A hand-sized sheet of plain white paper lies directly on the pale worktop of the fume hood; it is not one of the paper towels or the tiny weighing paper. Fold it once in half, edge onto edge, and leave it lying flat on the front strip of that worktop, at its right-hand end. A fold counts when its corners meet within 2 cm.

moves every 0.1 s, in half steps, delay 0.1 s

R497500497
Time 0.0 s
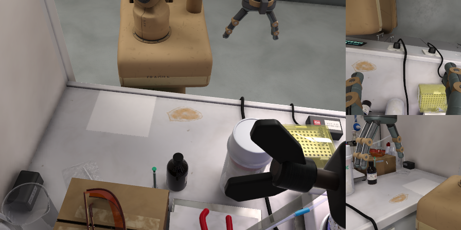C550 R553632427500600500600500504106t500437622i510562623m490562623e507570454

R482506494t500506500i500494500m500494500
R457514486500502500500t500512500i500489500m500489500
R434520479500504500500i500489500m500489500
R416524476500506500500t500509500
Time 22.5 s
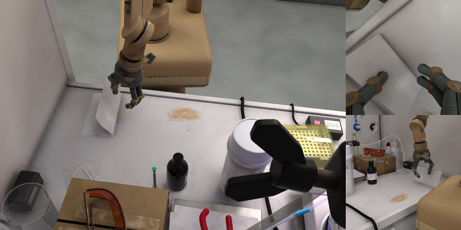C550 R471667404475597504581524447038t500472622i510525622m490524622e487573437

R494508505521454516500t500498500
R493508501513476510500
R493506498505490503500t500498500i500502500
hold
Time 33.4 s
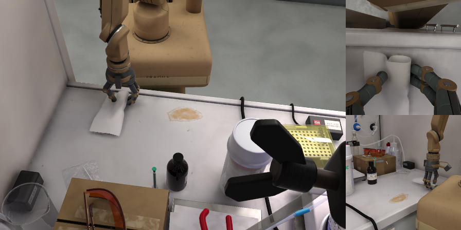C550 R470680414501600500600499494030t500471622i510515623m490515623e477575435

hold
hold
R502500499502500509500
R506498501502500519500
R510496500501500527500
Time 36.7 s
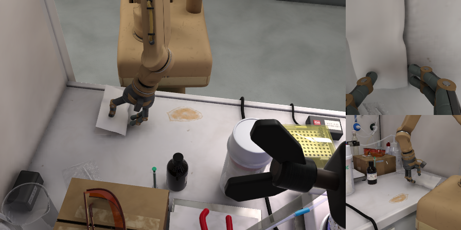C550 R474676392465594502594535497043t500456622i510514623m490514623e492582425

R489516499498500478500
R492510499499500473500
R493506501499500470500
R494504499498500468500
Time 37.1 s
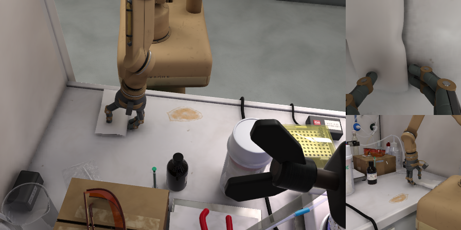C550 R472680392482598501598518496043t500456622i510514623m490514623e486583424

R493502498499498473500
R495502497498498478500
R497502500500500487500
R498502501501500494500
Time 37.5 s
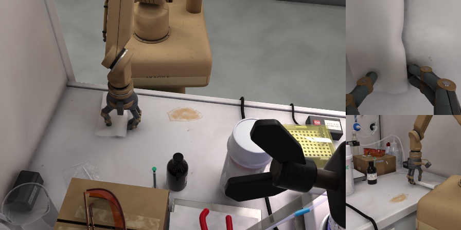C550 R472680392500600499600500496043t500456622i510514623m490514623e480583425

hold
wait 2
Rt500511500
Rt500512500
hold
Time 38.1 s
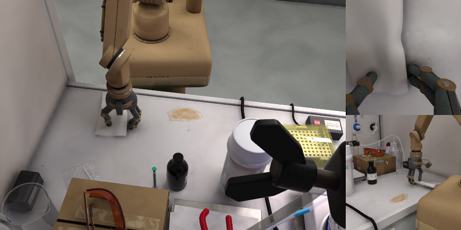C550 R472680392501600500600499497042t500458622i510514623m490514623e479583425

hold
hold
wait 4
Rt500514500
hold
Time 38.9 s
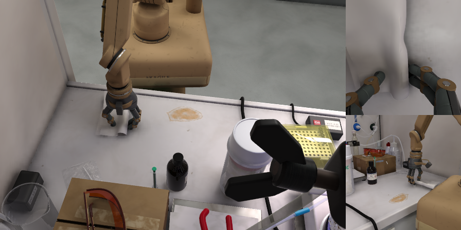C550 R472680392501600500600499497032t500467622i510514623m490514623e479583425

hold
hold
hold
hold
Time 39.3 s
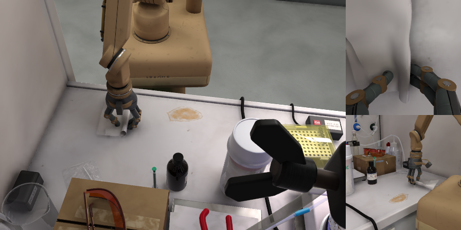C550 R472680392501600500600499497021t500479622i510514623m490514623e479583425

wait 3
Rt500508500
hold
hold
Rt500503500
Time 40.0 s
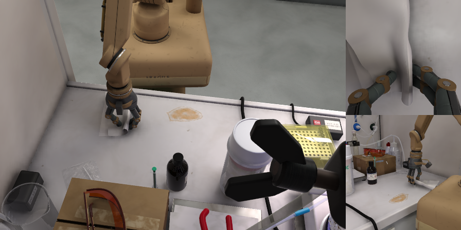C550 R472680392501600500600499497015t500485622i510514623m490514623e479583425

hold
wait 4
R497500490500504500500
R493500482500510500500
R493500475502524499500
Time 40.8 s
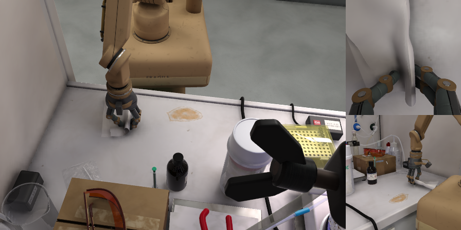C550 R472680391501600500600499495012t500488622i510514623m490514623e479583425

R490500472499538498500
R490502478500552500500
R489500486500562500500
R489500496500568500500
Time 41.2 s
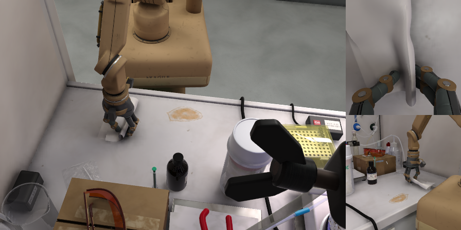C550 R470680386501600500595499468012t500488622i510514623m490514623e478586423

R490500503500572500500
R490500513500574500500
R492500522500576500500
R495500525500576500500
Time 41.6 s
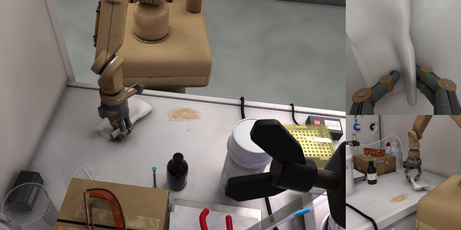C550 R468680387501600499565499424012t500488622i510514623m490514623e477585423

R496500527500574500500
R497502528500568500500
R497500525500562500500
R497500518500550500500
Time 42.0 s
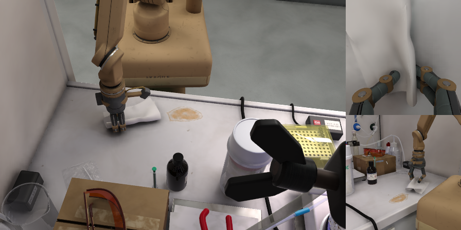C550 R467680393500600498515498401012t500488622i510514623m490514623e477582426

R498502510500538500500
R498502504502522499500
R497500500
R499500498500500500500
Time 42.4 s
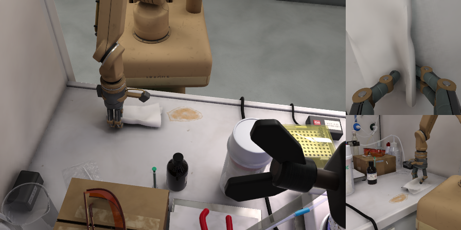C550 R467680396500600499486499401011t500489622i510514623m490514623e476581427

hold
hold
R499498498t500495500i500501500m500501500
R499496498t500488500i500507500m500507500
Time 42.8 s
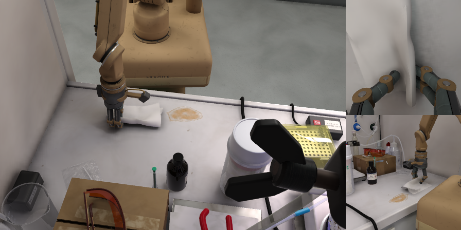C550 R467680396500600499486499401012t500488622i510514623m490514623e477581427

R497494500t500482499i500512500m500512500
R497490500t500485500i500514500m500514500
R499482498t500491500
R499476498
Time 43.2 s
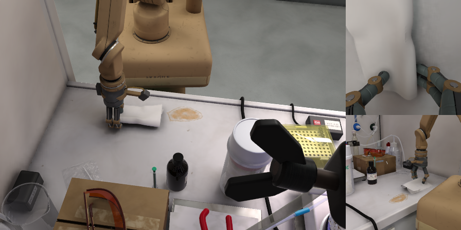C550 R467678396500600499486499401039t500472622i510525623m490525623e477580428

R499466498
R499456498
R497454500
R497460500
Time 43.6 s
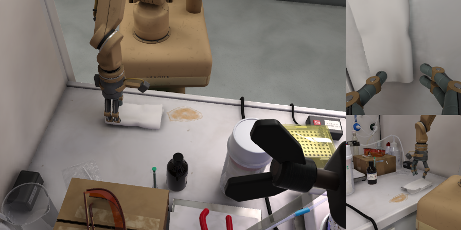C550 R467670396500600498486498401045t500470622i510529623m490529623e478577432

R499472498
R499484498
R499494498
hold
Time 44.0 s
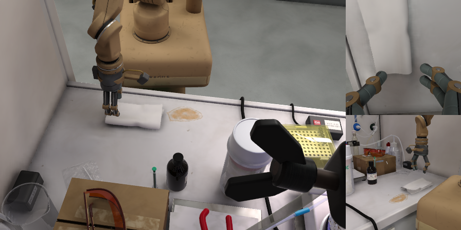C550 R467664396500600498486498401045t500470622i510529623m490529623e479574436

hold
R517494499
R537488498
R554484497
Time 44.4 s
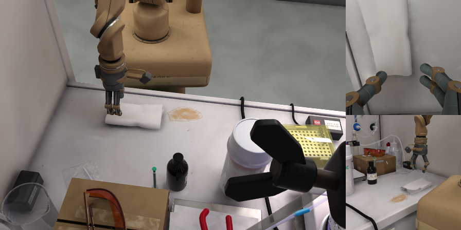C550 R470663396500600498486498401045t500470622i510529623m490529623e480574436

R564480497502500499500
R567480497
R564480497502500499500
R553482496
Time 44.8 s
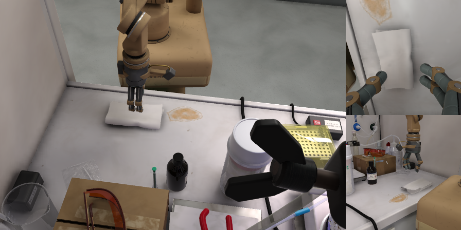C550 R484659395499600499486499401045t500470622i510529623m490529623e486572439

R539488497
R519494498
hold
R499500498502500499500
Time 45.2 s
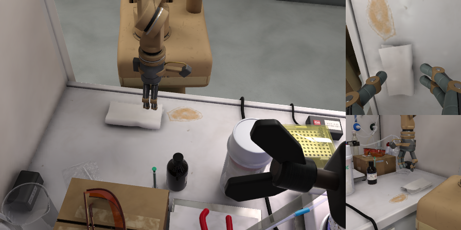C550 R491657395499600499486499401045t500470622i510529623m490529623e489571440

hold
hold
Rt500492500i500493500m500493500
Rt500490500i500485500m500484500
Ri500485500m500485500
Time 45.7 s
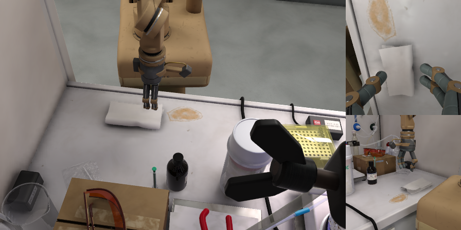C550 R491657395500600500486500401045t500469622i510528623m490528623e489572439

hold
hold
hold
hold
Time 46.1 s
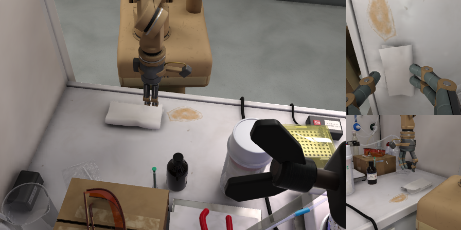C550 R491657395500600500486500401040t500460622i510514623m490514623e489572439

hold
hold
R495520494
R493542488
R492560484
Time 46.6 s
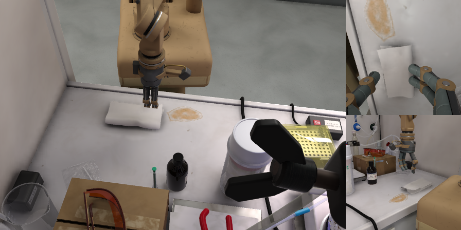C550 R491660394500600500486500401039t500460622i510514623m490514623e489572438

R490566482
R490558485
R493544488497500500500
R495524494
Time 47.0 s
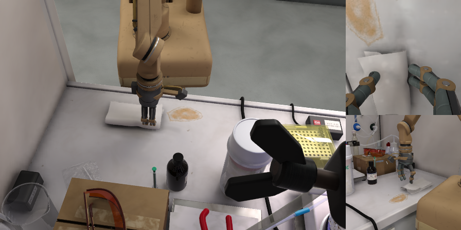C550 R489673390500600500486500401039t500460622i510514623m490514623e489578429

hold
hold
hold
R499508498
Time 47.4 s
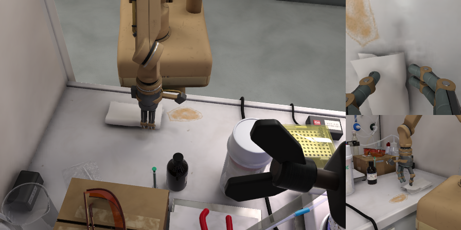C550 R489675390500600499486499401039t500460622i510514623m490514623e489580427

R499518498
R499518498
R499516498
R499514498
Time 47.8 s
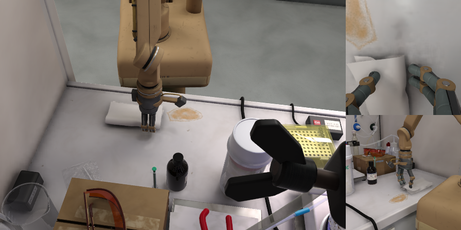C550 R489678390500600499486499401039t500460622i510514623m490514623e489581426

R497512500
R497508500
hold
R499504498
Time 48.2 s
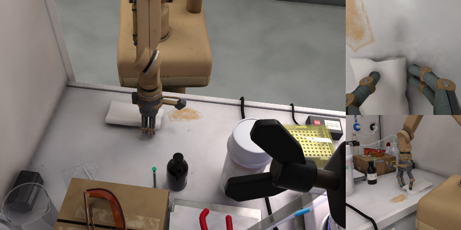C550 R489680390500600499486499401039t500460622i510514623m490514623e489583424

hold
hold
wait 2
Rt500507500
hold
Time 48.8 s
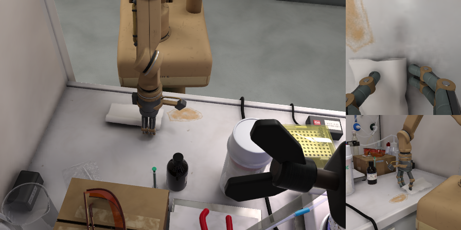C550 R489680390500600500486500401039t500460622i510514623m490514623e489583424

hold
hold
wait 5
Rt500509500
hold
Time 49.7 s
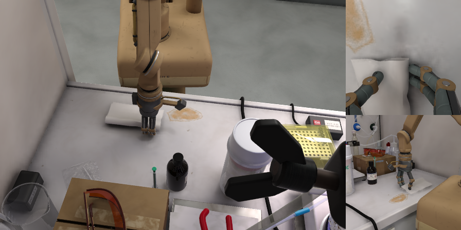C550 R489680390500600499486499401035t500465622i510514623m490514623e489583424

hold
hold
hold
R497500500
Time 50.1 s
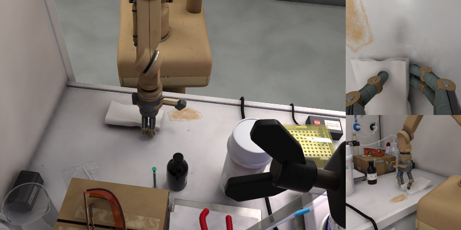C550 R489680390500600499486499401028t500472622i510514623m490514623e489583424

hold
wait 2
Rt500514500
hold
hold
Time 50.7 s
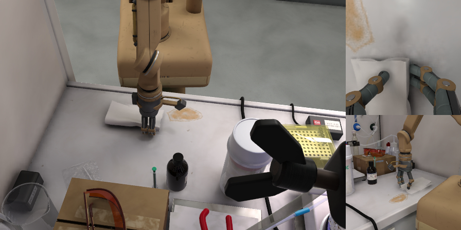C550 R489680390500600499486499401025t500475622i510514623m490514623e489583424

hold
hold
hold
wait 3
R499500498t500495500i500505500m500505500
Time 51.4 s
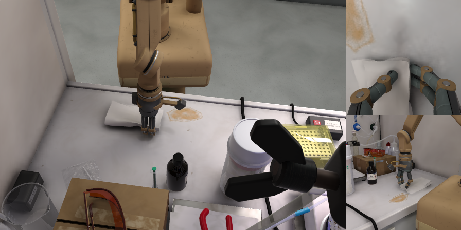C550 R489680390500600499486499401015t500485623i510515623m490514623e489583424

R499498498t500487499i500512499m500512499
R497494500t500480498i500517499m500517499
R497488500t500477498i500518500m500518500
R497482500t500483499i500517500m500517500
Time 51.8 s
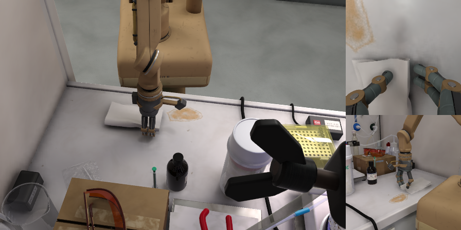C550 R489680390500600499486499401034t500475622i510523623m490523623e489582425

R499476498t500491500i500511500
R503464500t500497501
R508452501
R523442502m500501500
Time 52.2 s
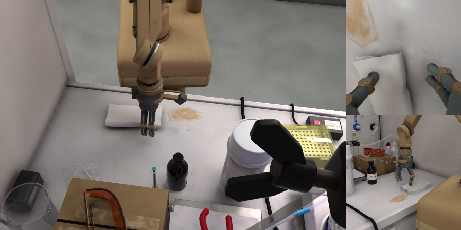C550 R490674390500600499486499401065t500459621i510539623m490539623e489579428

R539438504502500499500
R551444505
R555454504
R548468502
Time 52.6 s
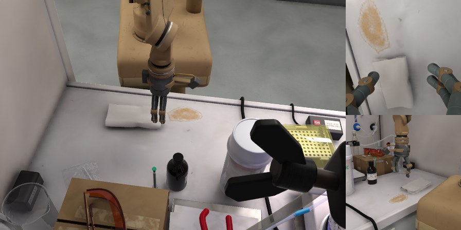C550 R498661391500600499486499401066t500459622i510539623m490540623e492574435

R537480501
R521488501502500499500
R510494500
hold
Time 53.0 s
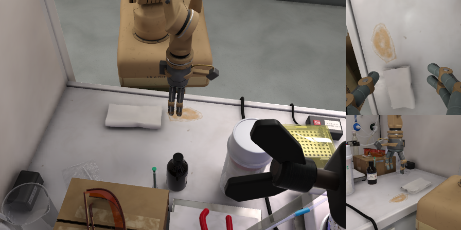C550 R507656391500600500486500401066t500459622i510539623m490540623e495573437

hold
hold
hold
hold
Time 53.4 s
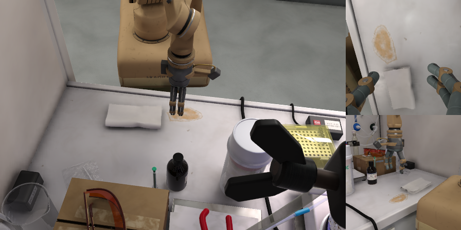C550 R507655391500600500486500401066t500459622i510539623m490540623e495573437

hold
hold
hold
hold
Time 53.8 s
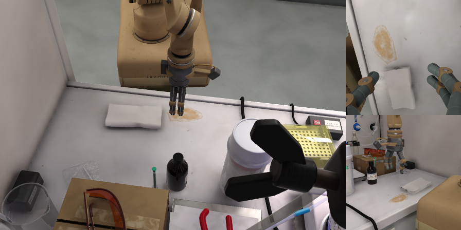C550 R507655391500600500486500401066t500459622i510539623m490540623e495573437

hold
hold
hold
hold
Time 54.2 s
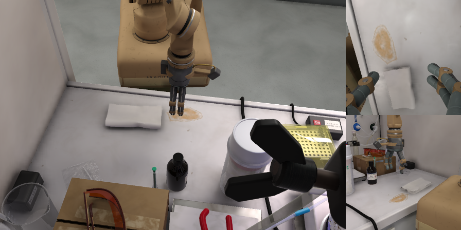C550 R507655391500600500486500401066t500459622i510539623m490540623e495573437

done
